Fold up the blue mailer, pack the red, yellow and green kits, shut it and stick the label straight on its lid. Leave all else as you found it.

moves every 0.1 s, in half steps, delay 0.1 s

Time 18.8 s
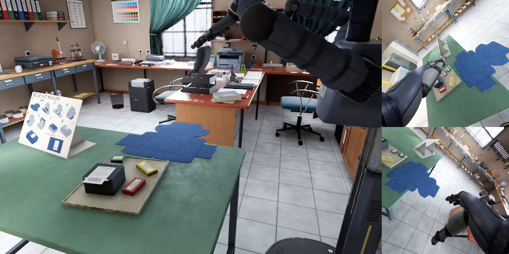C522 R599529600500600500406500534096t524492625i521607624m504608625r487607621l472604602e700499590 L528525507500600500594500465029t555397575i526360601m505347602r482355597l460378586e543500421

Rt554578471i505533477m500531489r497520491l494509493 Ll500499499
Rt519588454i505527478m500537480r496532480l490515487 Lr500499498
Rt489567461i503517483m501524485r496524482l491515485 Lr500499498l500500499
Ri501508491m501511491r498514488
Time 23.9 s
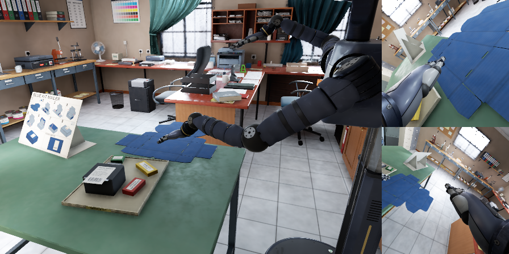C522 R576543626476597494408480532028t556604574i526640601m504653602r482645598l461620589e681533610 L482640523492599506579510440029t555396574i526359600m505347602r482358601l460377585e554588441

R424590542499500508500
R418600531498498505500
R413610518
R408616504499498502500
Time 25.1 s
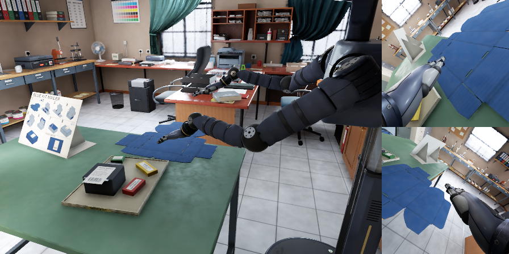C522 R521614615479597490404481519028t556604574i526640601m504653602r482645598l461620589e629583595 L482641523492599506579510440029t555396574i526359600m505347602r482358601l460377585e554588441

R436578399508484493500e434536437
R442568399509486495500e442528439
R451558405509486495500e449522442
R459550411509486495500e454518446
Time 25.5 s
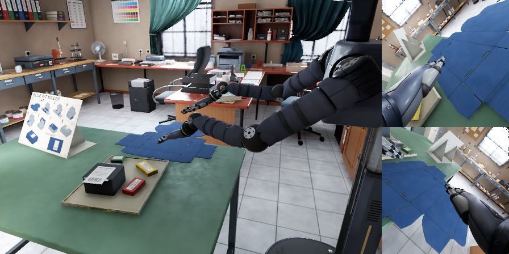C522 R507630594485599494401486507028t556604574i526640601m504653602r482645598l461620589e616589582 L482640523492599506579510440029t555396574i526359600m505347602r482358601l460377585e554588441

R466540419508486497500e461514451
R470530430505488498500e469510457
R476524441505490498500e474508464
R484518453505492498500e482506472
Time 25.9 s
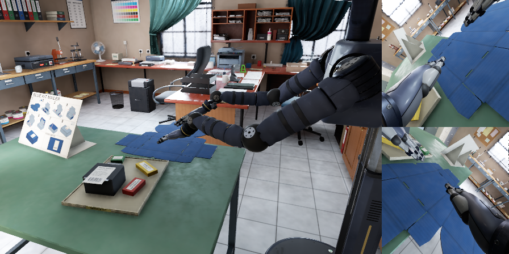C522 R500638577489599497401489497028t556604574i526640601m504653602r482645598l461620589e608591573 L482641523492599506579510440029t555396574i526359600m505347602r482357601l460377585e554588441

R491510467
R495506482502498501500
R499502493500498500500
hold
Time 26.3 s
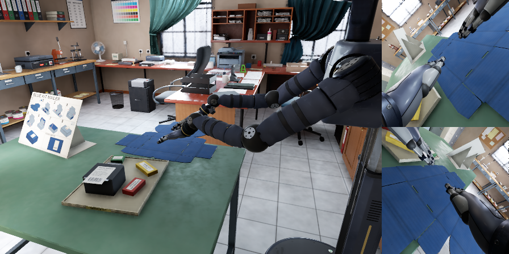C522 R498641571489599499401489493028t556604574i526640601m504653602r482645598l461620589e607592570 L482640523492599506579510440029t555396574i526359600m505347602r482357601l460377585e554588441

hold
hold
R502528501 L502526501
R502556501 L503554499
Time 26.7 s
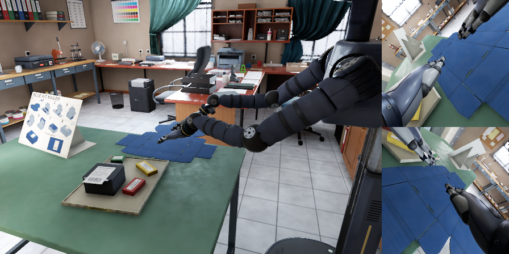C522 R498641571489599499401489493028t556604574i526640601m504653602r482645598l461620589e606592570 L482641523492599507579511440029t555396574i526359600m505347602r482357601l460377585e554589442

R503576499 L503574499i501498497
R500574500 L501576498
R500560500 L502562501
R500538500 L503540499
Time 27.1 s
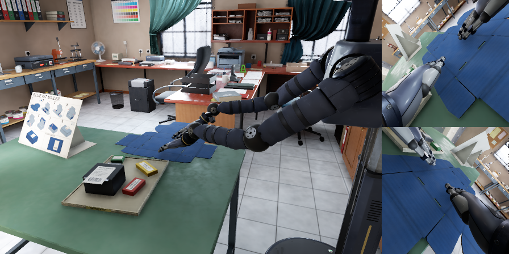C522 R499656571490599499401490493028t556604574i526640601m504653602r482645598l461620589e604593565 L483656523492599506579510440029t555396574i527359600m505347602r482357601l460377585e557590447

R507520499 L505520498i500497496r500498497
R516518494i501502497 L514518493498500499500
R526516492502500496500i501502497 L525514489r501498497
R539514487i502501497m500497504 L538512484i501498497
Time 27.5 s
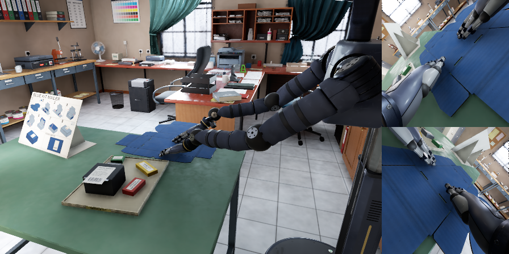C522 R500659571487599499401487494031t556604574i525643598m504656599r482645597l461620589e607595565 L484659523490599507579513440031t555396574i526357598m504345599r482356599l460377585e559593445

R551512484i502501498m501496505 L550512481i501499497m501503503r501498497
R559510481i502500498r500499501 L556510479i501499497
R562510480i502500498 L558510478i501499497m501504505
R562510480i502500498m501495506r500499500 L561510477i501499497r500499497e522524451
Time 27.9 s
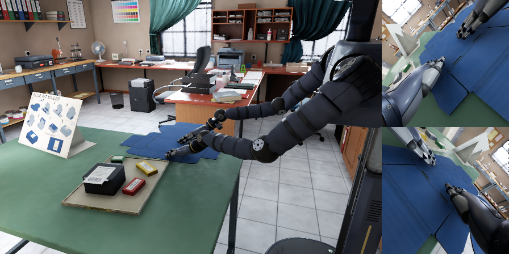C522 R510659567487599500401487494031t556604574i526644597m504656599r482646597l461620589e620602568 L494659520489599508579513440031t555396574i526357597m504344599r483355598l460377585e564600435

R564510481i502500497r500500499 L561508477i502500497m500505505r500499497
R565510479i502501496m501494507r500499500 L564508476i502499496m500505506r500498496
R565510479r500499501 L564508476m500506507r500498495
R565508479i501500499m502493508 L561508477i500500498m501506507r500500499
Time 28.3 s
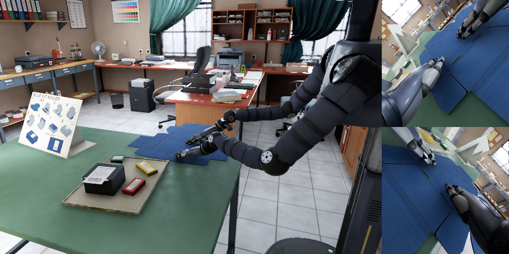C522 R522659563487599500401487494032t556604574i528644594m504656598r482645596l461620589e633607570 L506659515490599507579513440032t555396574i528356594m504343598r483354595l460377585e570605426

R565508479i499501501m502492509 L559506476i499499500m501508509r500502503
R562510480 L561506477m501508509r500501503
R563510478i498499503m502491510r500499502 L561506477m501508509r500502504
R565510479i499498503m502490510 L561508477i499502504m501509510r500501502
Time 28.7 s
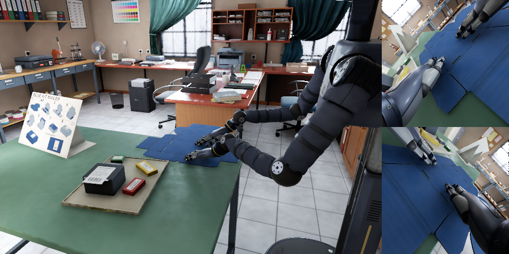C522 R534659559487599500401487493032t556604574i527646594m504656599r482645596l461620589e645610570 L519659511490599508579513440032t555396574i527355593m504344598r483354596l460377585e576609418

R565510479m502490511 L561508477i500502503m502509510e526510466
R565510479m502489511 L564508476m502509510e526510468
R566510480i501500500 L564508476i500501501m502510511e529510469
R566510480i500500499m501489512 L564510476m501510511e531508470
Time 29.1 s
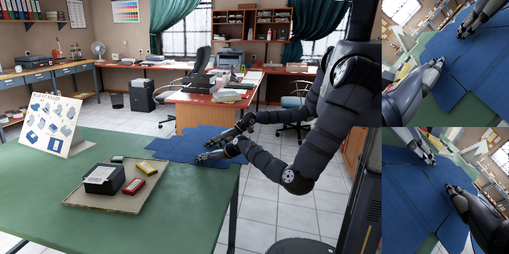C522 R546659555486599500401486494031t556604574i527644596m504655600r482645597l461620589e657611570 L531659507489599508579513440031t555396574i527356596m504345599r483354597l460377585e583612411

R566510480i500499501 L565510477m501511511
R565510479 L566510475m501511512
R565512479m501488512 L568510476
R566512480m502488512 L569510474m501511512
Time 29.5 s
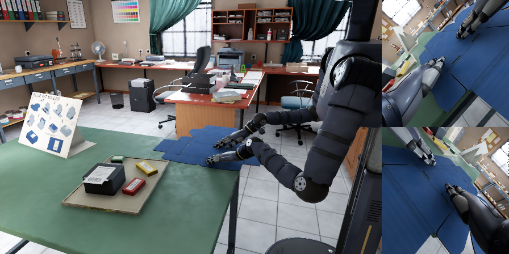C522 R559659550486599500401486493031t556604574i527644597m504655600r482645597l461620588e669610569 L544659503489599508579513440031t555396574i527356596m504345600r483354597l460377585e591613405

R566510480 L571510475
R564510481m502487512 L571510475
R560512483m502487512 L570510477e533500475
R555512485 L565510479e530500478
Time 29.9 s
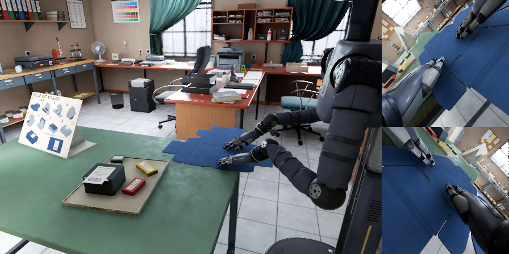C522 R571659547486599500401486493030t556604574i527643597m504654601r482645598l461621588e680608567 L558659498489599508579514440031t555396574i527356596m504345600r483355597l460377585e600614399

R544512489m502487513 L552510482e524500485
R532512492r500500499 L539510487m502512512
R520512496 L523510493r500500499
Rm501487513
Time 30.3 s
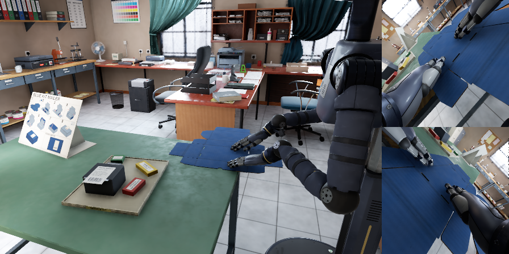C522 R578659545485599500401485493030t556604574i527643597m505654601r482645597l461621588e686606566 L567659496489599508579514440031t555396574i527356596m504345600r483355597l460377585e604614397

Rm501486514 Lm502514513r500501500
hold
Rm500486514r500500501 L506508496m502515514r500500501
R507510499 L506498496r500500501
